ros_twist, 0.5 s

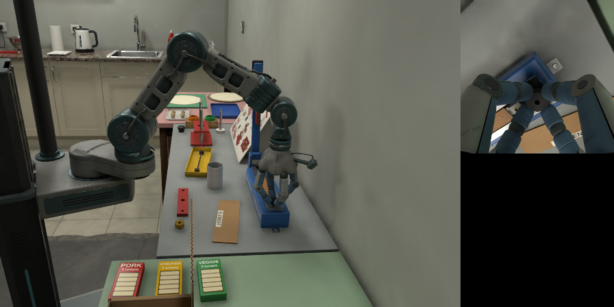R 509 -339 87, 0 0 -100, -98 22 0, 21, tips 0 -21 156, 20 0 157, 0 20 157, -20 0 157. Base. Camera -41 -1092 608, 43 82 -39, 89 -45 3

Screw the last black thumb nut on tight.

twist: {linear: {x: 0.000, y: 0.000, z: 0.007}, angular: {x: 0.00, y: 0.00, z: 0.71}}
gripper: {position: 0.028}
thumb: {thumb_x: 0.000, thumb_y: -0.027, thumb_z: 0.009}
index: {index_x: 0.041, index_y: 0.004, index_z: 0.018}
middle: {middle_x: 0.000, middle_y: 0.043, middle_z: 0.020}
ring: {ring_x: -0.042, ring_y: 0.004, ring_z: 0.018}
cmd_vel: {linear: {x: 0.000, y: 0.000}, angular: {z: 0.000}}
